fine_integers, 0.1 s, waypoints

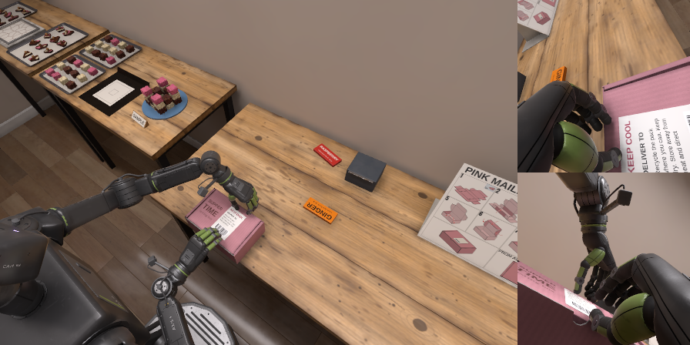R 401 5 894, 85 1 -52, 52 -3 85, 13, tips 18 38 122, 21 65 125, 4 66 125, -12 67 122, -27 68 110. L 546 -10 892, -8 -3 -100, -31 95 0, 30, tips 16 -25 124, 21 -70 125, 4 -70 125, -13 -70 122, -28 -72 110. Base. Camera 204 -459 1842, 42 43 -80, 63 -77 -8
40119,528,89393,16336,15882,9245,1297,1770,3768,12172,2062,6545,12536,381,6584,12523,-1210,6654,12207,-2716,6815,10964,54623,-1033,89217,4789,-30160,184,3019,1586,-2470,12448,2087,-7027,12534,425,-6952,12545,-1274,-7008,12157,-2755,-7209,10951,0,0,0

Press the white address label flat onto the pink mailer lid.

37726,1856,87975,16360,16101,9097,6070,2570,-1032,12272,2057,6538,12537,378,6593,12520,-1206,6648,12210,-2712,6831,10965,54676,-718,88818,4798,-30166,274,3474,1335,-2044,12512,2088,-6997,12533,424,-6953,12540,-1275,-7111,12148,-2756,-7194,10951,-25,9,3
